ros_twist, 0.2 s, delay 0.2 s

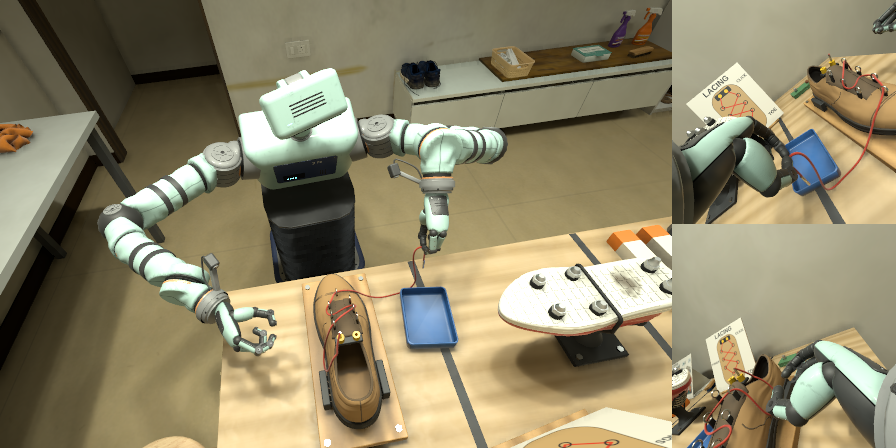R 736 -125 132, 15 96 -23, 99 -14 6, 6, tips 15 26 91, 15 53 92, 5 37 62. L 636 183 141, 10 -18 -98, -99 5 -11, 0, tips 15 -34 91, 16 -44 92, 5 -38 54. Base. Camera 1032 -52 705, -67 10 -74, 21 98 -6

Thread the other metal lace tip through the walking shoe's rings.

right_twist: {linear: {x: -0.095, y: -0.023, z: -0.012}, angular: {x: 0.20, y: 0.03, z: -0.15}}
right_gripper: {position: 0.007}
right_thumb: {thumb_x: 0.000, thumb_y: 0.000, thumb_z: 0.000}
right_index: {index_x: 0.000, index_y: 0.000, index_z: 0.000}
right_middle: {middle_x: 0.000, middle_y: 0.000, middle_z: 0.000}
left_twist: {linear: {x: -0.018, y: -0.209, z: 0.052}, angular: {x: -0.45, y: -0.19, z: 0.24}}
left_gripper: {position: 0.000}
left_thumb: {thumb_x: 0.000, thumb_y: 0.000, thumb_z: 0.000}
left_index: {index_x: 0.000, index_y: 0.000, index_z: 0.000}
left_middle: {middle_x: 0.000, middle_y: 0.000, middle_z: 0.000}
cmd_vel: {linear: {x: 0.000, y: 0.000}, angular: {z: 0.00}}
